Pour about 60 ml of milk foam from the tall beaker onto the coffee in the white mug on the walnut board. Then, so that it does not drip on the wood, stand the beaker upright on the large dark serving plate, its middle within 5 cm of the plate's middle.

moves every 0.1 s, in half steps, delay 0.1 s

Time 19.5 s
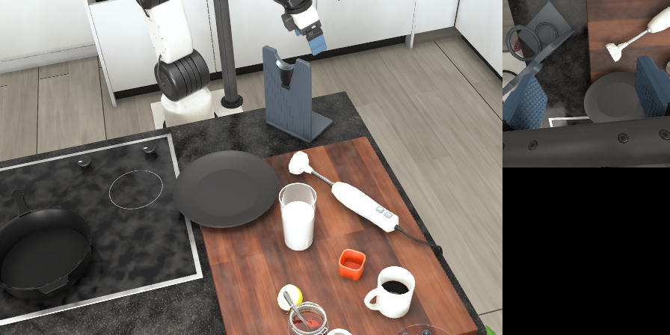C544 R524712591527596507534498406094e414646710

hold
R499502498499500498500
R498506492500502496500
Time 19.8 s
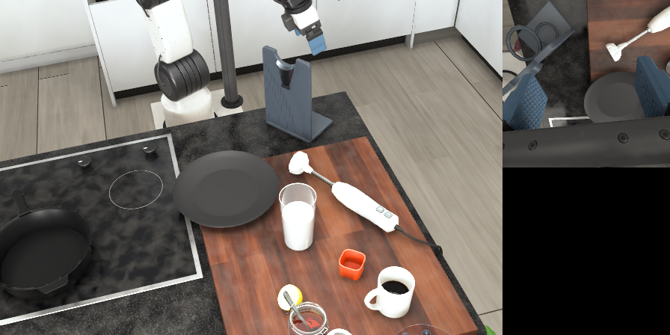C544 R524712591527596507534498406094e414646710

R494512482499506491500
R489518474497510488500
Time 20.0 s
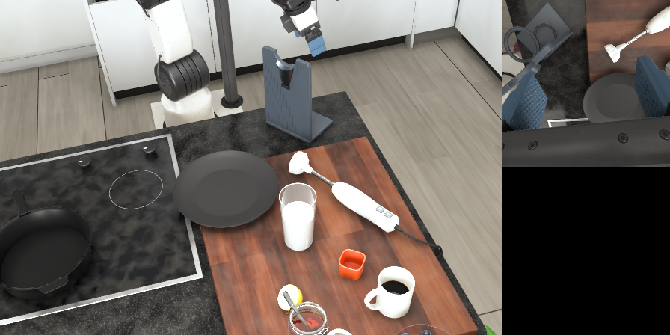C544 R524713590530595507533497405094e414646710

R485526462496514481500
R482532453496518477500
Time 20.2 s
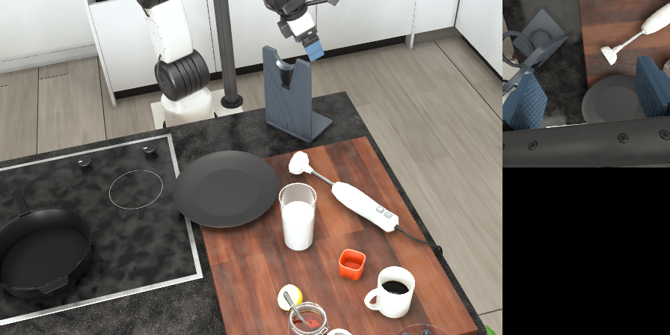C544 R522715587535594505528494404094e414646710

R478536446496520472500
R476536442495520471500
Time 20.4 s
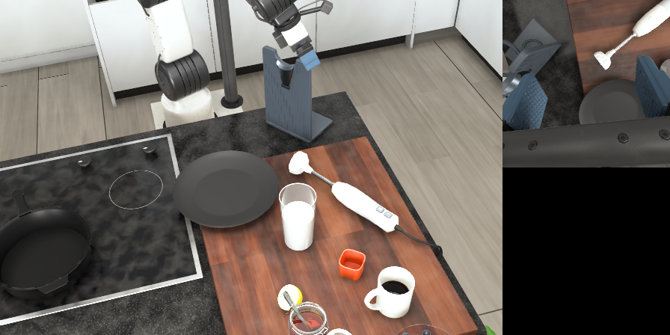C544 R520719581543590501521491403094e414646710

R477538440495522471500
R477540440495522471500
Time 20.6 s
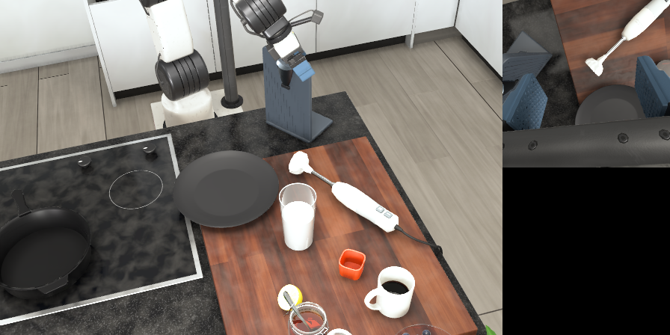C544 R518723575553585496513487402094e415647710

R477540440495522471500
R476540438494522469500
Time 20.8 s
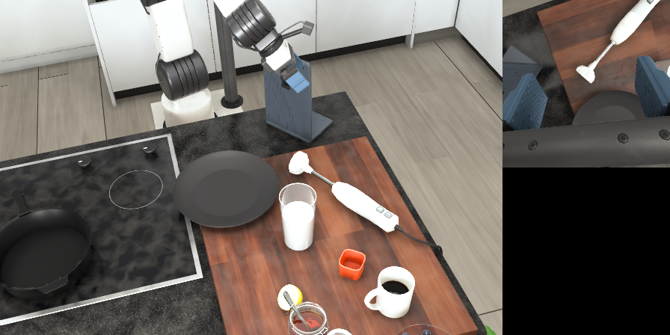C544 R515727569561579490503485401094e416647709

R475536441494522469500
R475538441495522471500
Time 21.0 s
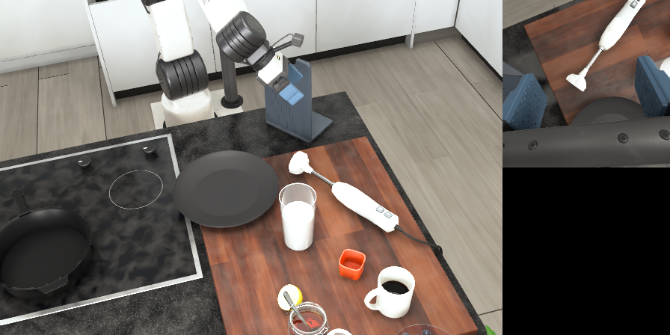C544 R513731562568571483493483402094e417648707

R474538439495520471500
R474538439494520469500
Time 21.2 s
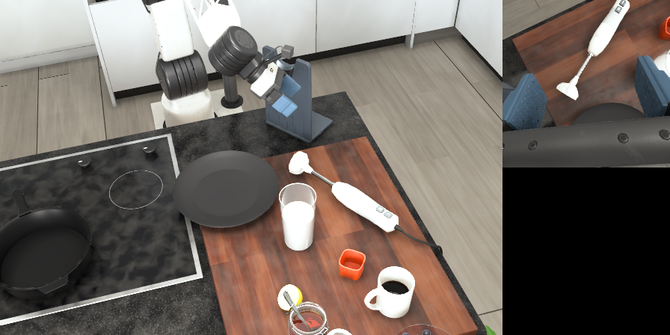C544 R510735556574563477484483403094e418649704

R475538441494522469500
R474536439495522471500
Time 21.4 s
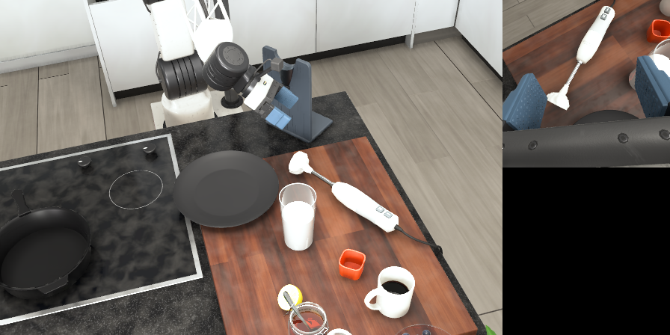C544 R507739549578554470475483405094e419650701

R474536439495522471500
R472538440495522471500
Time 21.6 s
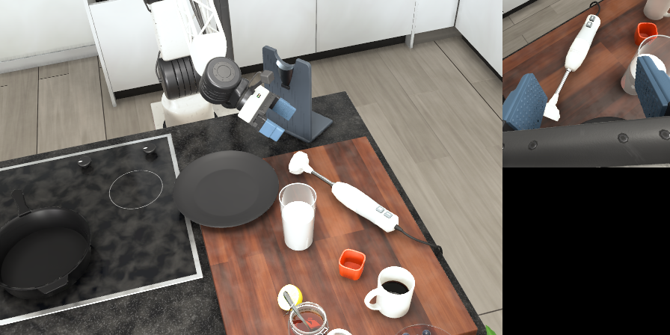C544 R505743543581545463466485407094e420652697

R472538440495522468500
R472538440495522468500
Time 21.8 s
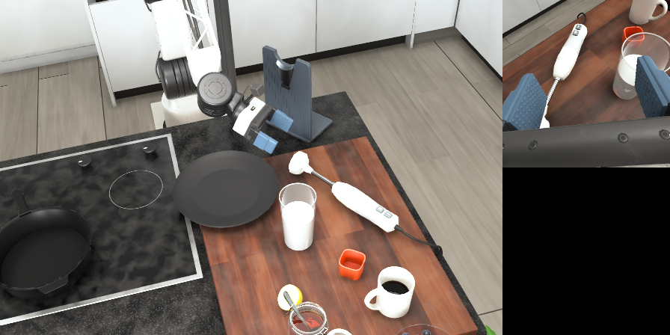C544 R501748535582533454455488411094e422656690

R473536442495522471500
R473534442493520472500
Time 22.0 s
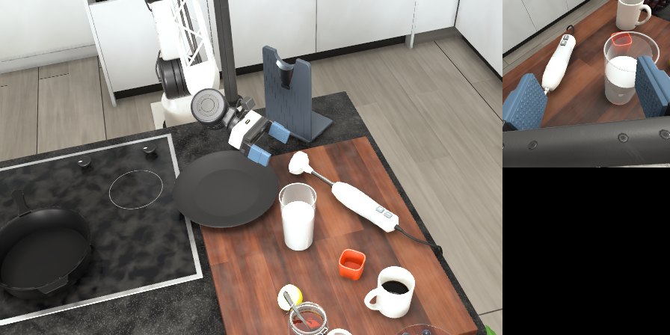C544 R499751530582526448449491415094e422657687

R477532449495518475500
R480526458497516479500
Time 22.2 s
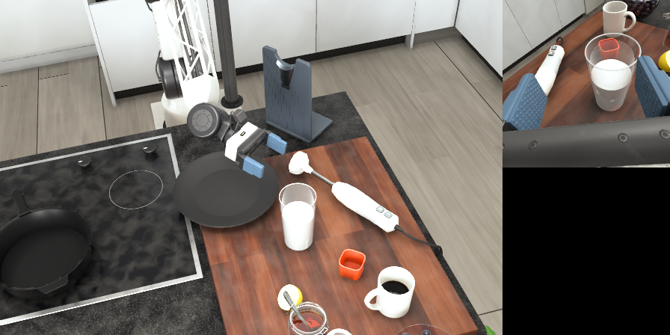C544 R496755524580517442442495418094e423660682

R486516471497512483500
R491510480496506489500
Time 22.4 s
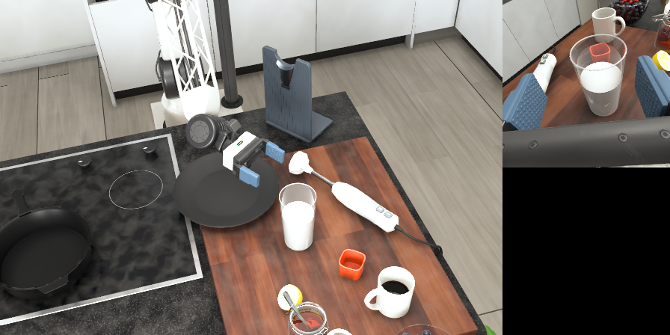C544 R494757520578511438438499422094e424663677

R496506489497504495500
hold
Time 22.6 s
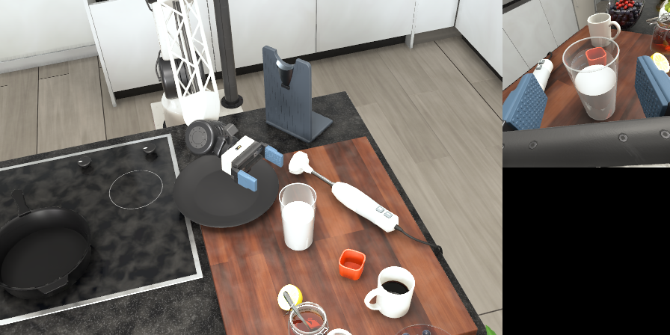C544 R493758518577507437436500423094e425664675

hold
hold
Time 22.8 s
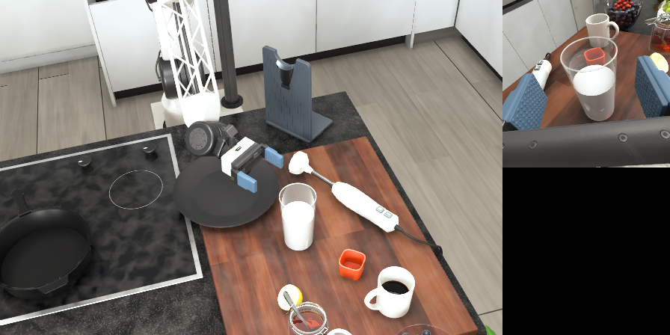C544 R493758518576507436436500423094e425664674

R503508498503500501500
R505518497
R509534492505500504500
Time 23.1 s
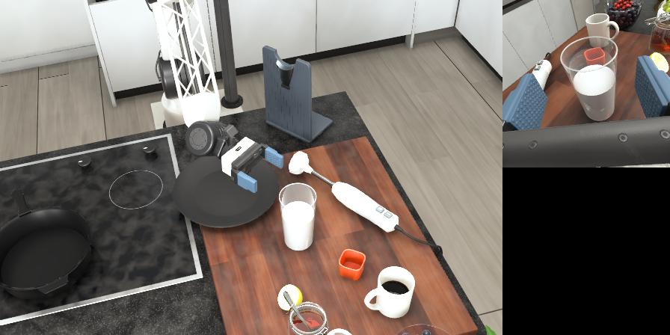C544 R493759518576508436436500423094e425664674

R514552488505500509500
R518570483508500509500
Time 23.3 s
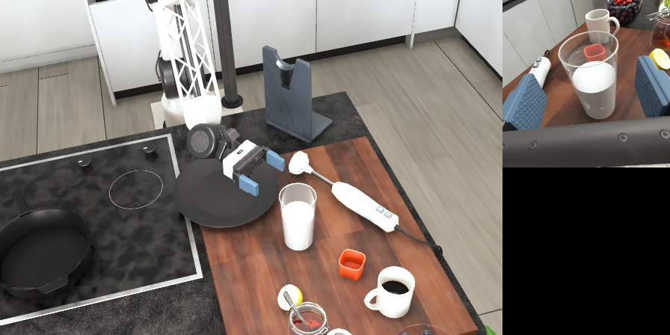C544 R494762517576509436436500423094e425665672

R523578480508500509500
R530574476508500509500
